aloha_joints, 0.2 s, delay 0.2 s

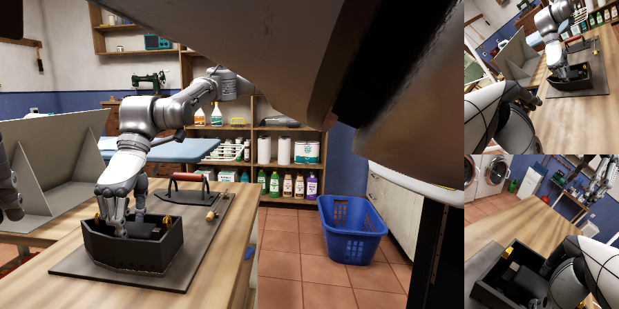R joints 84 47 -83 98 93 -42 -1, 684 -33 73, -1 1 -100, 39 92 0, 25, tips 14 21 134, 16 77 136, 7 47 77, -11 44 69. L joints 75 50 -43 73 102 -83 -36, 749 216 207, 0 0 -100, -26 97 0, 104, tips 9 10 133, 25 -112 135, 6 -113 135, -11 -113 131. Torso joints 618. Camera 576 453 327, -18 -95 -24, -98 19 -2
[1.309, 0.869, -0.746, 1.282, 1.785, -1.448, -0.637, 1.00, 0.009, 0.010, 0.133, 0.025, -0.112, 0.135, 0.006, -0.113, 0.135, -0.011, -0.113, 0.131, 1.468, 0.827, -1.448, 1.708, 1.624, -0.724, -0.016, 0.24, 0.014, 0.021, 0.134, 0.016, 0.077, 0.136, 0.007, 0.047, 0.077, -0.011, 0.044, 0.069, 0.618]

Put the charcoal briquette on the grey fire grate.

[1.309, 0.868, -0.746, 1.282, 1.784, -1.448, -0.637, 1.00, 0.009, 0.010, 0.133, 0.025, -0.112, 0.135, 0.007, -0.113, 0.135, -0.011, -0.113, 0.131, 1.467, 0.828, -1.448, 1.709, 1.624, -0.723, -0.016, 0.06, 0.015, 0.042, 0.130, 0.019, 0.054, 0.130, 0.006, 0.047, 0.077, -0.011, 0.044, 0.068, 0.618]
